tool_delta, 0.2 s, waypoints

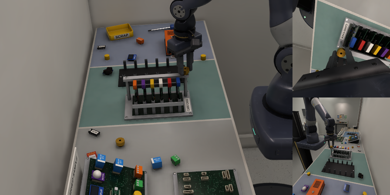R 79 744 1179, 0 100 0, -81 0 -58, 27. Base. Camera 865, -4 59 81, 100 7 0

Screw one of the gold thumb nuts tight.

R500500500500500534497 B500500500
